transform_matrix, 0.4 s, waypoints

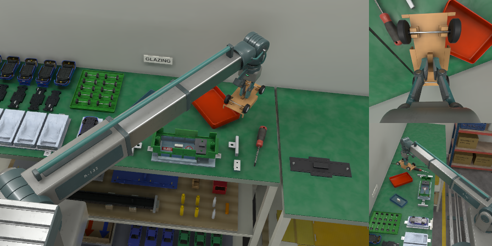R 703 -601 137, 0 0 -100, 46 89 0, 10. Base. Camera -562 -425 1337, 67 2 -74, 9 -99 5
matrix: -0.887 0.462 0.000 0.703 0.462 0.887 0.005 -0.601 0.002 0.004 -1.000 0.137; gripper: 0.010
base: 0.000 0.000 0.000

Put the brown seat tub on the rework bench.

matrix: -0.995 0.102 0.002 0.772 0.102 0.995 -0.002 -0.667 -0.002 -0.002 -1.000 0.103; gripper: 0.007
